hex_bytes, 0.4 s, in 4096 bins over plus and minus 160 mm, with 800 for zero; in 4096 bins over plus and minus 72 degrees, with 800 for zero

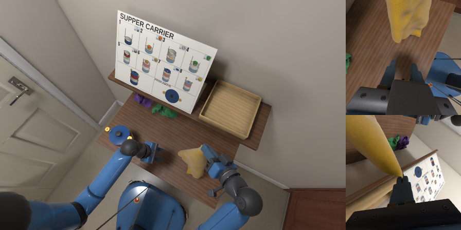R 137 644 139, -39 48 78, -85 -52 -10, 2. L -44 882 156, 55 84 2, -22 17 -96, 36. Base. Camera 1037, 2 92 40, 100 -2 0

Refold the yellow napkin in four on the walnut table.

7F97E77E383C7E2693F8688A7E57F67F98CC7879E6800800800
